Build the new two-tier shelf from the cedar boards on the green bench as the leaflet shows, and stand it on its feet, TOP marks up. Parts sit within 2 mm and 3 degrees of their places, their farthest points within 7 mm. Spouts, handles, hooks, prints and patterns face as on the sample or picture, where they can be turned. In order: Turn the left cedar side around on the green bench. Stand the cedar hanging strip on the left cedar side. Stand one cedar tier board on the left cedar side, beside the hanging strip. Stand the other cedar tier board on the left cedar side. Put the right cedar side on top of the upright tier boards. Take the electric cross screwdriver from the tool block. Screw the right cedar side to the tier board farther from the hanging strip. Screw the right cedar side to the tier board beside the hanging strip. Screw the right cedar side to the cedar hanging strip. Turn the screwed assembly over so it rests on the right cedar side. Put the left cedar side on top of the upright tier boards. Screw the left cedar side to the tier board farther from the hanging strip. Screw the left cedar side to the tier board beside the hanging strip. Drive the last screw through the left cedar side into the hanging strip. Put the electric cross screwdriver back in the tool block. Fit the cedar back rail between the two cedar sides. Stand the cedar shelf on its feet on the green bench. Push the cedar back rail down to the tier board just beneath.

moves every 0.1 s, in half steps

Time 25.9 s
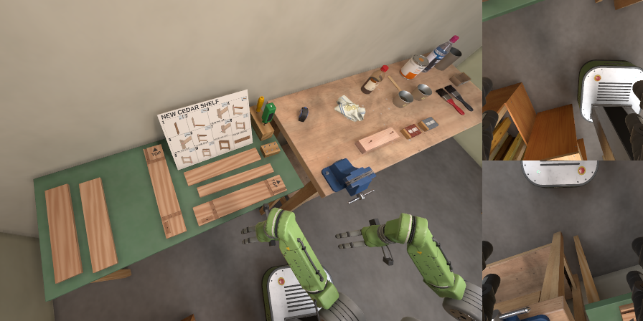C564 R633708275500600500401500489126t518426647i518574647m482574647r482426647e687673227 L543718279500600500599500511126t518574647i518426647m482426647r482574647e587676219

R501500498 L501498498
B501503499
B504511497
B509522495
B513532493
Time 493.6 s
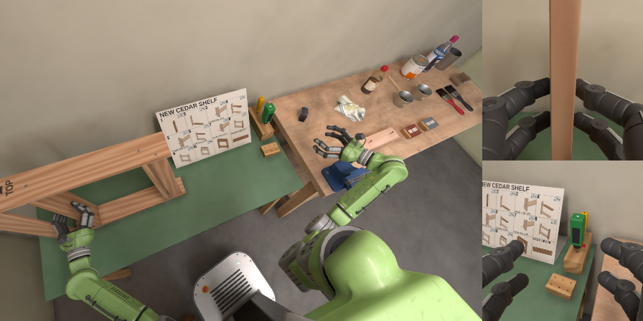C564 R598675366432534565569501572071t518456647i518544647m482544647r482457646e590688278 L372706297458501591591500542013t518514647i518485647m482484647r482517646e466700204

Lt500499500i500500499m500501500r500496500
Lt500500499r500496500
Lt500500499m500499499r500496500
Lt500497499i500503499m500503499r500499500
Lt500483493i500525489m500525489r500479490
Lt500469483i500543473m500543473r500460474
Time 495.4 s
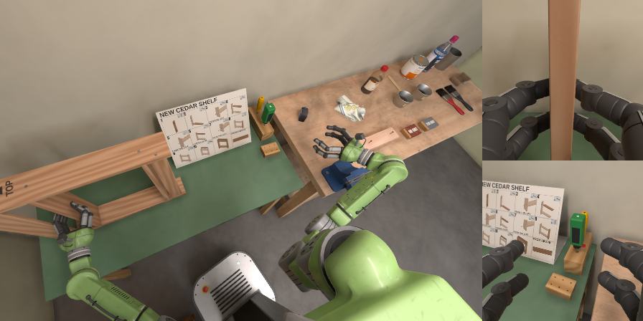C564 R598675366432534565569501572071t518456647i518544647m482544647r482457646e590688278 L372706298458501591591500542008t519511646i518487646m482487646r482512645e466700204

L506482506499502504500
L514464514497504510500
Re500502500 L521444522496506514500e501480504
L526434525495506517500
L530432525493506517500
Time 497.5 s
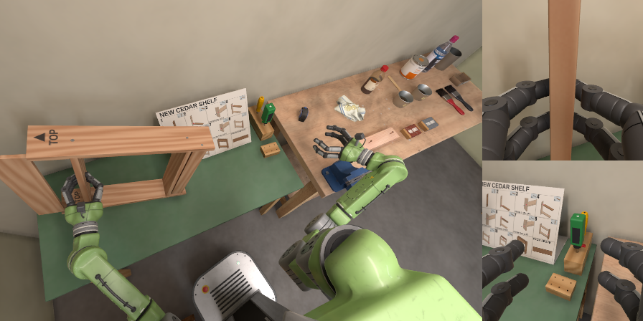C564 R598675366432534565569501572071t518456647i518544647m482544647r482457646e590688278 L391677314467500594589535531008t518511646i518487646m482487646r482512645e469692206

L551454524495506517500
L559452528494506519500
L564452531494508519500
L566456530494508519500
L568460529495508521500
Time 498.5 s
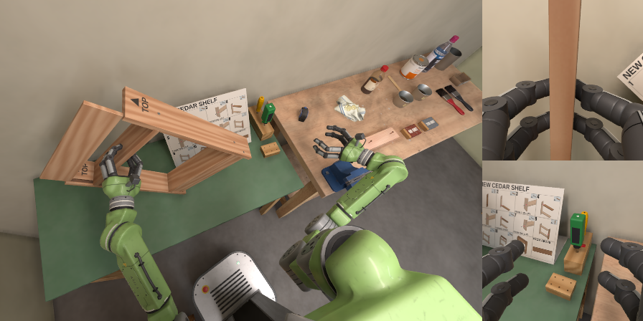C564 R598675366432534565569501572071t518456647i518544647m482544647r482457646e590688278 L426656331478501598570569515008t518511646i518487646m482487646r482511645e475686207

L578480517497504520500
L580484516497502520500
L580488516494500519500
L579490514494500519500
L577494515497502520500
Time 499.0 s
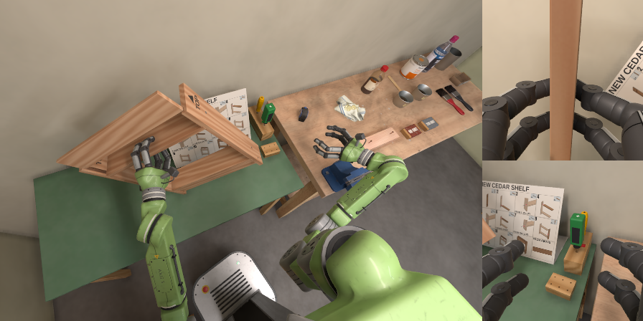C564 R599675366432534565569501572071t518456647i518544647m482544647r482457646e590688278 L448652336479501598555583511008t518511646i518487646m482487646r482511645e479684207

L577498515497502520500
L577500515494500519500
L577504515494500519500
L578508517496500518500
L577510515497500520500
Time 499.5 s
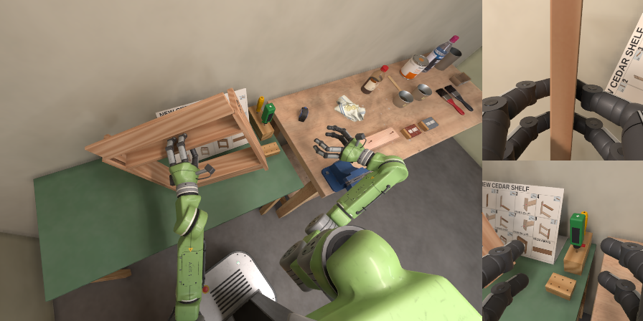C564 R599675366432534565569501572071t518456647i518544647m482544647r482457646e590688278 L470652340479500598537592507008t518512646i518487646m482487646r482511645e482685209

L577514515495500521500
L576516516494500519500
L573520515496500518500
L573522515496500518500
L570524513496500518500
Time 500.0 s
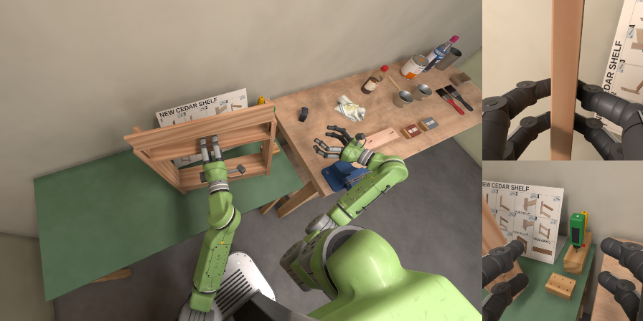C564 R599675366432534565569501572071t518456647i518544647m482544647r482457646e590688278 L492658345479501598518598503008t518512646i518488646m482487646r482512645e487687214

L566522513496502518500
L552508509498502513500t500461473i500547461m500549459r500453463
L539496501501500508500
L527494497501500504500
L518498496501502504500
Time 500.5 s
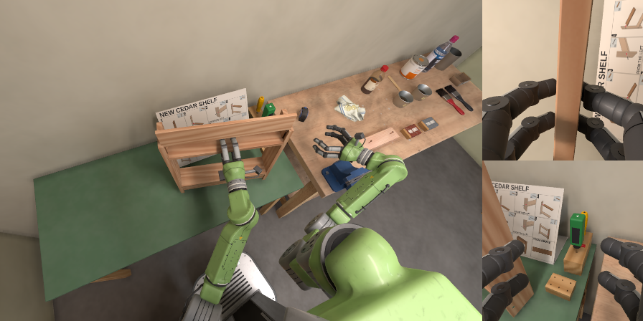C564 R598675366432534565569501572071t518456647i518544647m482544647r482457646e590688278 L504664348479501598504600500008t518514646i518489645m482488645r482513646e491688218

L514496497501502502500
L515500499501500502500t501460472m500547460
L515500499501500504500
L515500499r500452461
L509500497499500503500
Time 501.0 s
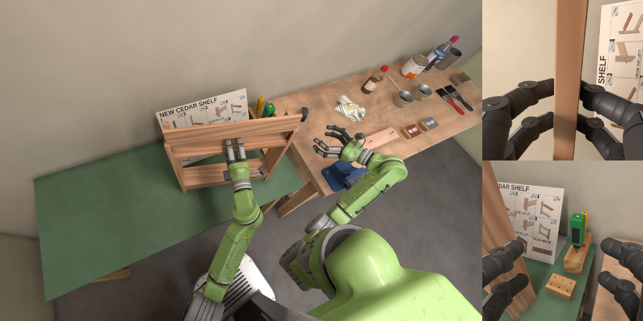C564 R598675366432534565569501572071t518456647i518544647m482544647r482457646e590688278 L508665349479501598501600500008t519513646i518489645m482488645r482513646e492688219

hold
hold
hold
L499500496 E498500
E483498
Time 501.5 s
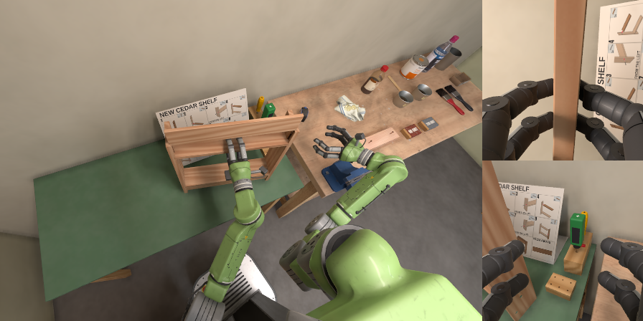C564 R599675366432534565569501572071t518456647i518544647m482544647r482457646e590688278 L509665349479501598501600499008t519513646i518489645m482488645r482513646e493688220

E456495
E421491
E390488
E368485
E359484
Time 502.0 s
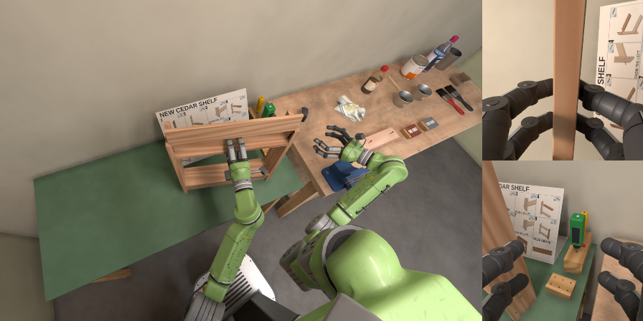C564 R599675366432534565569501572071t518456647i518544647m482544647r482457646e590688278 L509665349479501598501600499008t519513646i518488645m482488645r482513646e493688220

E364485
E383487
E414491
hold
hold
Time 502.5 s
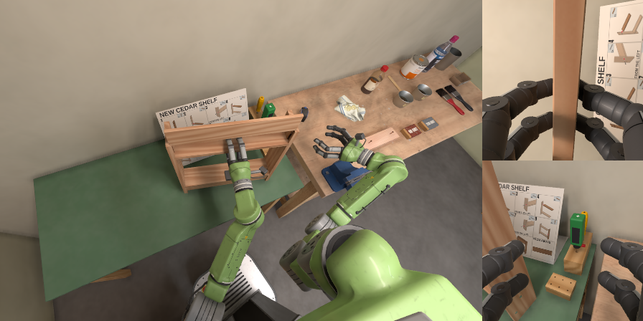C564 R599675366432534565569501572071t518456647i518544647m482544647r482457646e590688278 L509665349479501598501600499008t519513646i518488645m482488645r482513646e493688220

hold
hold
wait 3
L499494496
hold
hold
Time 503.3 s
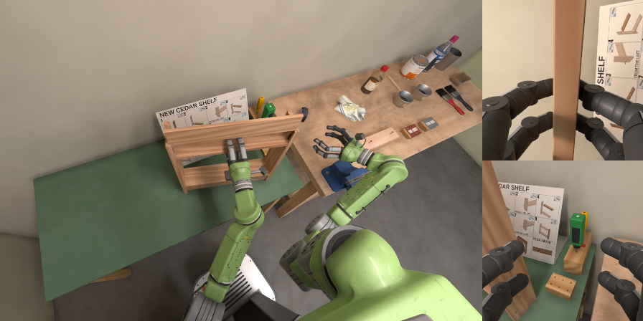C564 R599675366432534565569501572071t518456647i518544647m482544647r482457646e590688278 L509665349479501598501600499008t519513646i518488645m482488645r482513646e492688220

hold
L500498498t500469481i500539473m500539473r500460473
Lt500489495i500515493m500515493r500484493
Lt500501500i500500501m500500501r500500501
Lt500501500i500499500m500499500r500501500
Lt500501500i500499500m500499500r500501500
L498500498t500501499i500499499m500498499r500501499
Lt500505500i500494500m500494500r500505500
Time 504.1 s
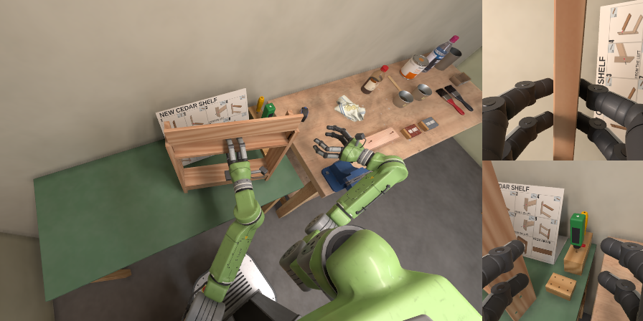C564 R599675366432534565569501572071t518456647i518544647m482544647r482457646e590688278 L509665349479501598501600499015t519516646i518485646m482485646r482516647e493688220

Lt500513500i500486500m500486500r500512499
Li500485501r500513500
Li500490500r500509500
Li500496500
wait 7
L499498494
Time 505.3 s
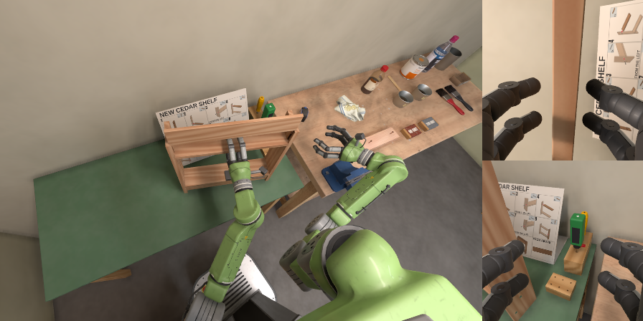C564 R599675366432534565569501572071t518456647i518544647m482544647r482457646e590688278 L509665349479501598501600499042t519529646i518471646m482471646r482529646e492688220

L503500476
L509502457
L512502445
L510498441
L510498445
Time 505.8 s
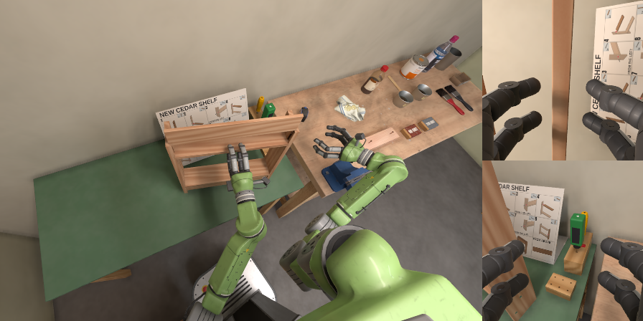C564 R599675366432534565569501572071t518456647i518544647m482544647r482457646e590688278 L511666338479501598501600499042t519529646i518471646m482471646r482529646e490690212

L510498453
L506498473
hold
hold
hold
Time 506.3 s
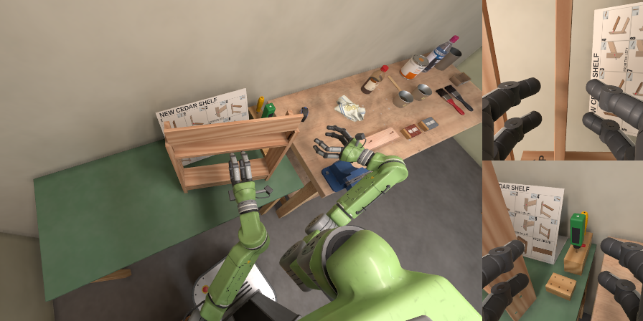C564 R599675366432534565569501572071t518456647i518544647m482544647r482457646e590688278 L512665332479501598501600499042t519529646i518471646m482471646r482529646e489691208

hold
hold
L503476495504498501500t500496500i500505500m500504500r500495500
L509450496508496500500
L517422495515492499500t500496500m500504500r500495500
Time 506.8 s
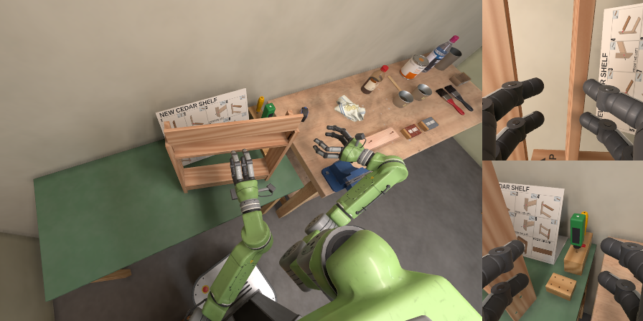C564 R598675366432534565569501572071t518456647i518544647m482544647r482457646e590688278 L514658332477497597501600503035t519526646i518475646m482474646r482525646e490690210

L522404494516490499500t500496500i500505500m500504500r500495500
L522394494516490499500t500496500i500505500m500504500r500495500
L517392495515488497500t500496500m500504500r500495500
L513392495514488493500t500496500i500505500m500504500r500495500
L511390498512488490500t500496500i500505500m500504500r500495500
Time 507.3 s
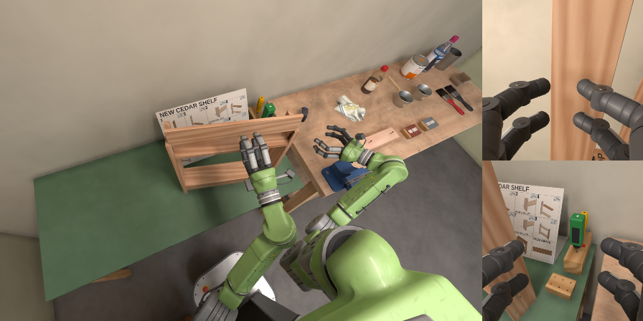C564 R599675366432534565569501572071t518456647i518544647m482544647r482457646e590688278 L518633332468486593502599516024t519520646i518481646m482479646r482519646e500684220

L508392510507488487500t500496500m500504500r500495500
Re502502500 L504396528501490484500t500496500i500505500m500504500r500495500e548424563
L499408551491496484500t500496500i500505500m500504500r500495500
L493424570481500484500t500496500i500505500m500504500r500495500
L488444583475506484500t500496500i500505500m500504500r500495500
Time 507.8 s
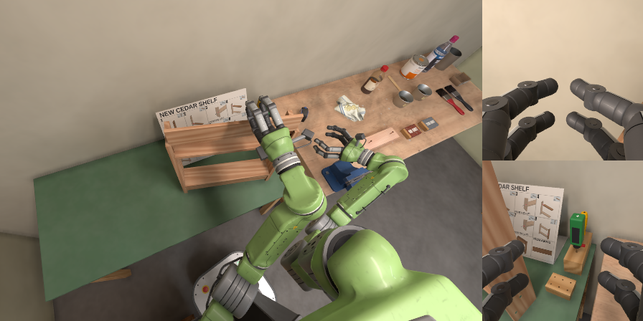C564 R599675366432534565569501572071t518456647i518544647m482544647r482457646e590688278 L519608342459494591515598513011t519514646i518488647m482485646r482512647e512663238

L485458591470512486500t500496500i500505500m500504500r500495500
L480472586468518489500t500496500i500505500m500504500r500495500
L478480577467522491500t500496501i500505500m500504501r500495500
L478488565467522493500t500496501i500504500m500504501
L479492551469524493500t500496500i500503500m500505500
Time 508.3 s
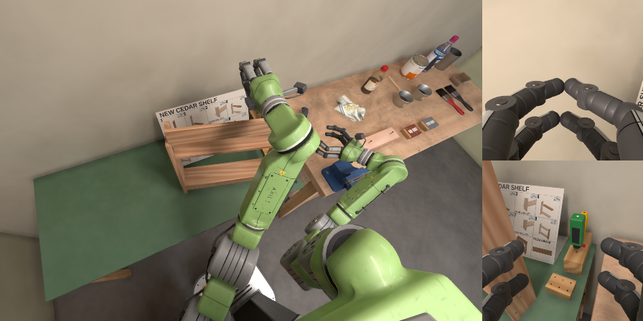C564 R598675366432534565569501572071t518456647i518544647m482544647r482457646e590688278 L514601366474527593524595479000t519508647i518494647m482490647r482505647e508638254

L480498537468524495500t500496500m500506500
L478502526468524495500t500486493i500520489m500520490r500480489
L479504510468522495500t500490495i500515493m500513493r500486493
L483508494468522497500t500496498i500507497m500505497r500494497
L487512475465518499500i500506498
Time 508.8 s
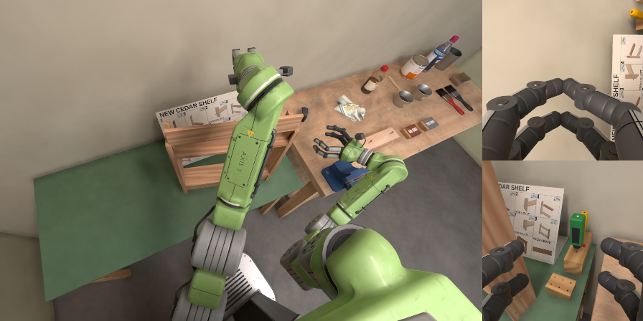C564 R598675366432534565569501572071t518456647i518544647m482544647r482457646e590688278 L510603371492551586520585451000t519506647i518495647m482493647r482504646e500621260

L491518457465514501500t500497499m500505498r500495498e484464507
L495522436465508503500t500497498i500506497r500495498e497484503
L501526418464502507500e507492495
Re503500503 L503530407467494509500i500505497m500505498e516502483
L505536409473488511500r500496498
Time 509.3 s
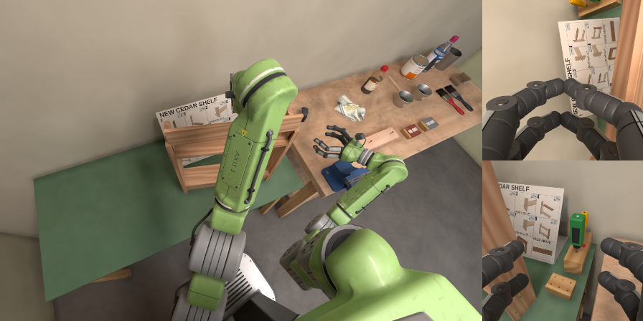C564 R599675366432534565569501572071t518456647i518544647m482544647r482457646e590688278 L509611351492576565514565426000t519507646i518495647m482492647r482505647e499617258

L503544435484490507500
L501546467491494502500i500505498
L499530487496498501500
L499510496t500497498
Lm500504498
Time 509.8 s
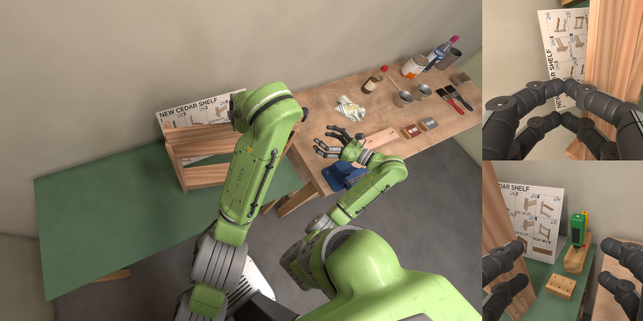C564 R598675366432534565569501572071t518456647i518544647m482544647r482457646e590688278 L509618345488579560515561423000t519507646i518494646m482492647r482505647e500623254

Li500505498
hold
Li500504498
Lt500497499r500496498
Lm500504498
hold
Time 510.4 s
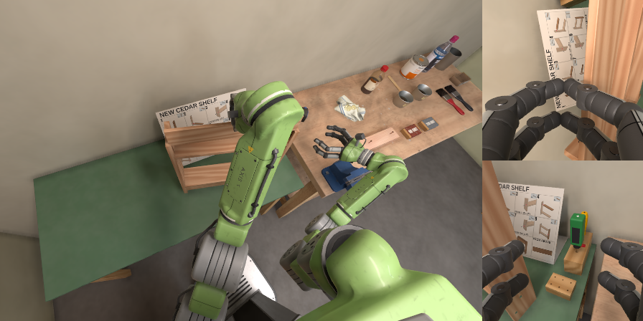C564 R599675366432534565569501572071t518456647i518544647m482544647r482457646e590688278 L510618345488579560515561422000t519507646i518495646m482492647r482505646e500622254

L499498496
hold
hold
L500510492r500497498
L501522488
L500526490t500498498
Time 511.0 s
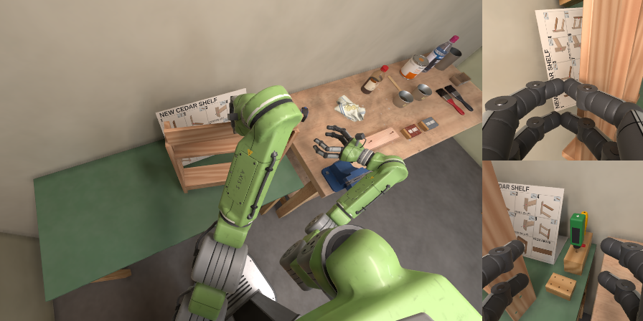C564 R599675366432534565569501572071t518456647i518544647m482544647r482457646e590688278 L510621344488579560515561423000t519507646i518494646m482492646r482505646e500625253

L499520494
L499516496
L499514496
L499518496
L498520498t500491496i500517491m500517491r500484492
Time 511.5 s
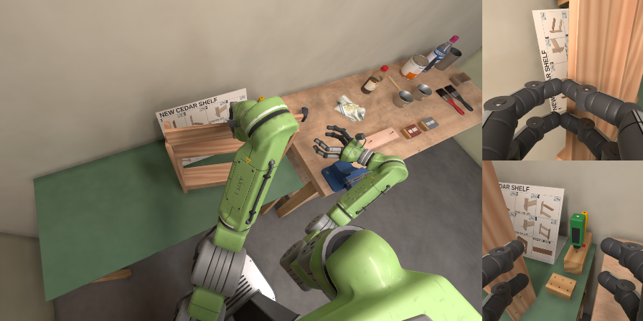C564 R599675366432534565569501572071t518456647i518544647m482544647r482457646e590688278 L510624343488579561516562423000t519505644i518493646m482492646r482504645e500628252

L498520500t500473482i500543466m500542467r500461468
L498516502t500461464i500554435m500554437r500450439
Lt499460461i500555428m500555430r500450434
Lt499462463i500556428m500555431r500451437
L498506500t499464465m500556431r500452440
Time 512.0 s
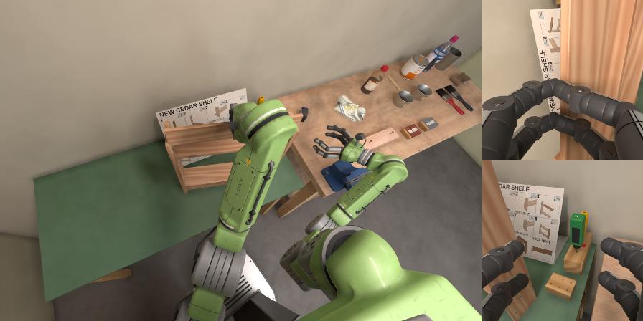C564 R599675366432534565569501572071t518456647i518544647m482544647r482457646e590688278 L510626343488579560515562423000t518498640i518492646m482491645r482498641e500630252

L498510498t500512507i500502501m500500502r500508506
L498516498t500509507i500500501m500503502r500506506
L498520500t500507506m500504501
L498498498500500500500t500503504m500508499
Lt500490495i500530484m500530483r500482489
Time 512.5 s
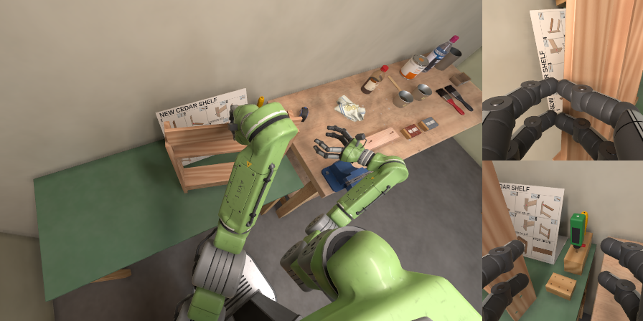C564 R599675365432534565569501572071t518456647i518544647m482544647r482457646e590688278 L510626343488578561515562423000t518502645i518489648m482489649r482501645e500630252

Lt500470477i500553455m500552455r500457461
Lt500458457i500558426m500557425r500447430
Lm500556427
L499498494t500460459i500557427r500450433
L499504494t500466467i500557433m500556434r500452442
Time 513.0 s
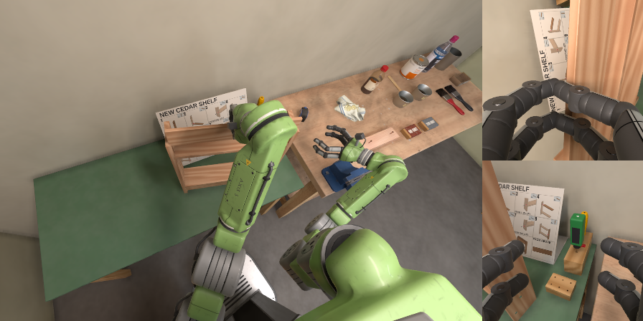C564 R598675366432534565569501572071t518456647i518544647m482544647r482457646e590688278 L510626343488579561515562423000t518497640i518491646m482491646r482499642e500630251

L500512492t500471475i500554444m500553445r500456453
L499518494t500476480i500551454m500549454r500461462
L499522496t500481485i500545464m500544464r500467471
L500530498t500486489i500538473m500538473r500474479
L498534502t500477481i500547459m500548459r500465467
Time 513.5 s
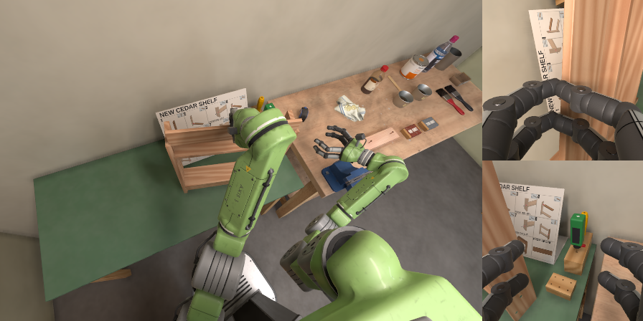C564 R599675365432534565569501572071t518456647i518544647m482544647r482457646e590688278 L511629342488578562515563424000t518500641i518492646m482490647r482497641e500633250

L497532503t500464464i500555428m500557428r500455439
Lt500464465i500556429r500454439
Lt500467470i500555435m500557435r500455445
Lt500470475i500555442m500556443r500457453
Lt500473479i500553449m500555450r500459459
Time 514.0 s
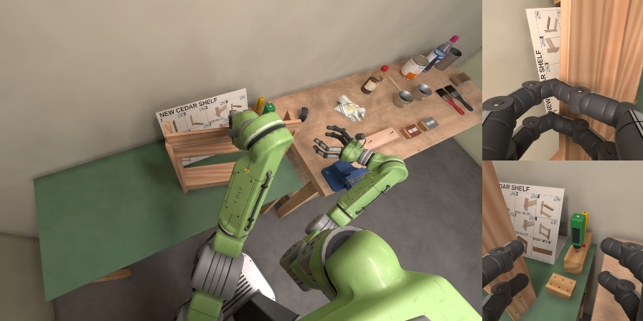C564 R599675366432534565569501572071t518456647i518544647m482544647r482457646e590688278 L510631342488578561516563424000t518498639i518492646m482489646r482496640e500635250

L499516504t500475482i500551455m500553456r500462465
L498522508t500478485i500548460m500550461r500465470
L498528508t500480488i500546466m500547467r500468475
L499534506t500509506i500501500m500504500r500508505
L499538506t500507506m500506500
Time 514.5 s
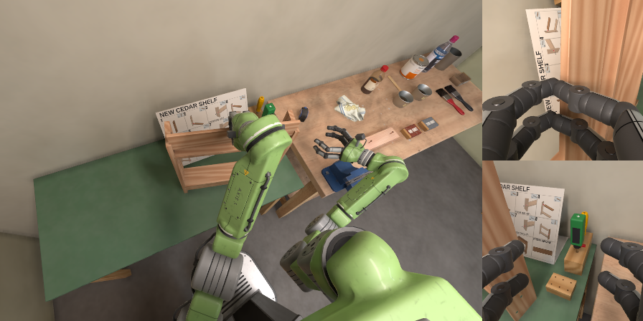C564 R599675365432534565569501572071t518456647i518544647m482544647r482457646e590688278 L510633342488578562516563424000t518498641i518489648m482487648r482497642e500636250

L499542506t500506506m500508499
L499542506t500492496i500533481m500533481r500482489
L498544508t500476480i500555452m500554452r500462464
L498538508t500466464i500561424m500560423r500454439
Lt500468468i500560428m500560427r500455443
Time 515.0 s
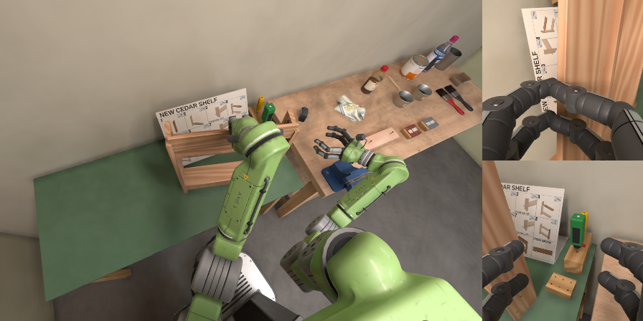C564 R599675365432534565569501572071t518456647i518544647m482544647r482457646e590688278 L510638342488578562516563424000t518495640i518489647m482487648r482494640e500640249

Lt500471473i500558436m500560435r500457450
Lt500475478i500557443m500559442r500460457
Lt500477482i500555450m500557450r500463463
Lt500480484i500553456m500554456r500466468
Lt500483488i500549463m500551463r500469474
L498500502500500500500t500486490i500545468m500547468r500472479
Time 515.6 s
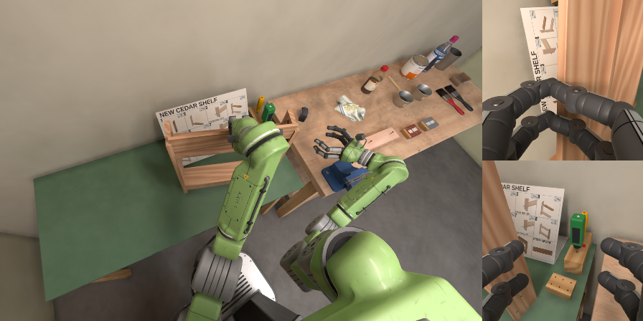C564 R599675365432534565569501572071t518456647i518544647m482544647r482457646e590688278 L510638342488578562516563424000t518495640i518490647m482486648r482494641e500640249

Lt500489493i500541474m500542474r500477484
Lt500491495i500535479m500536479r500480487
Lt500494498i500529484m500531484r500485492
Lt500495498i500527485m500529485r500487493
L498506498t500494498i500529484m500531484r500486492
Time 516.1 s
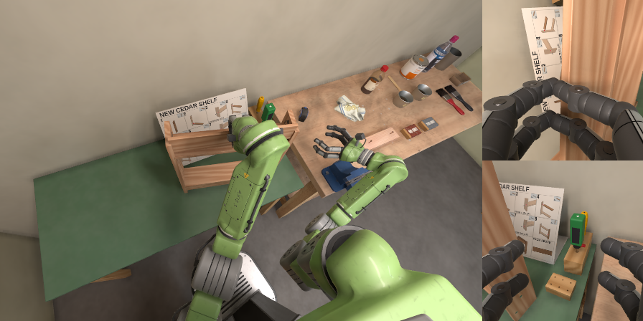C564 R599675366432534565569501572071t518456647i518544647m482544647r482457646e590688278 L510637343488578562516563424000t518498641i518491648m482487649r482495642e500640249

L498512500t500493497i500530483m500532483r500485491
L498520502i500531482m500533482r500484490
L497528503t500492496i500533481m500534481r500483489
L497534503t500491495i500534479m500535479r500482488
L497536503i500535479m500537479r500481488
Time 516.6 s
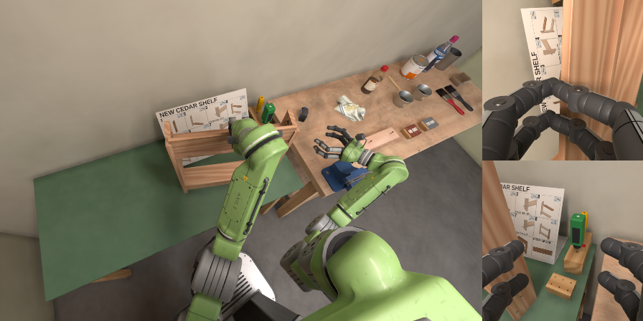C564 R599675365432534565569501572071t518456647i518544647m482544647r482457646e590688278 L510639343488577562516564425000t518497641i518490648m482487649r482495642e499642248

L497536503t500490494i500536477m500538477r500480486
L497532505t500489494i500537476m500539476r500479486
L497530505t500488493i500538475m500540475r500478485
L495526505i500539474m500541474r500477484
L495530505t500487492i500540473m500542473r500476483
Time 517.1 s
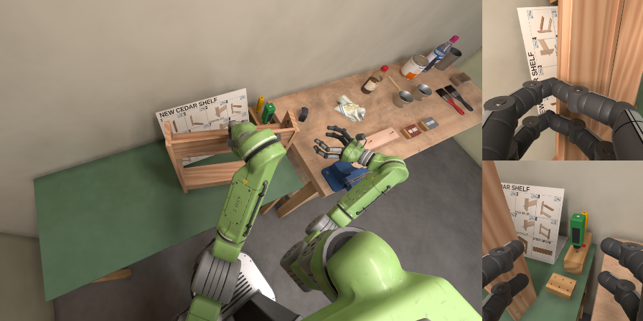C564 R599675365432534565569501572071t518456647i518544647m482544647r482457646e590688278 L510643343488577563516564425000t518497641i518490648m482487649r482494641e499644247

Li500541472m500543472r500476482
Lt500486492i500542471m500544471r500475481
Lt500486491i500543469m500545469r500474480
Lt500485490i500543468m500546468r500473479
L496530507t500484490i500544467m500547467r500473478
L496532509t500484489i500545466m500548466r500472477
L494536511t500483489i500546465m500549465r500471476
L494540511t500483488i500547463m500549463r500470475
